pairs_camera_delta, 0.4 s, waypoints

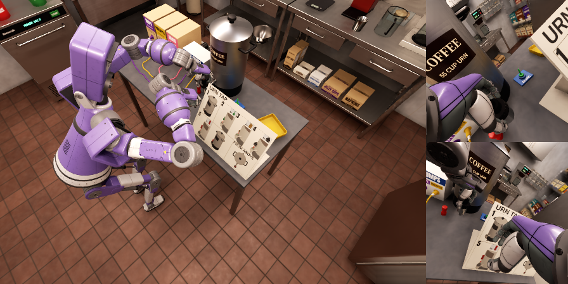R -112 -170 1015, 0 50 87, 91 -36 21, 38, tips 15 20 124, 24 73 125, 7 73 125, -10 41 66. L -50 -327 1195, 0 49 87, -90 39 -22, 51, tips 15 -13 124, 24 -79 125, 6 -80 126, -10 -40 62. Base. Camera 1872, 0 -50 -87

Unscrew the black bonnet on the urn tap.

R: position x=+0 y=+0 z=+0 grip=+1 thumb thumb_x=+0 thumb_y=+0 thumb_z=+0 index index_x=+0 index_y=+0 index_z=+0 ring ring_x=+0 ring_y=+0 ring_z=+0 | L: position x=+0 y=-1 z=+0 rotation rx=+0.0 ry=+23.6 rz=+41.8 grip=+1 thumb thumb_x=+0 thumb_y=+0 thumb_z=+0 index index_x=+0 index_y=+0 index_z=+0 middle middle_x=+0 middle_y=+0 middle_z=+0 ring ring_x=+0 ring_y=+0 ring_z=+4 | base forward=+0 left=+0 turn_left=+0.0
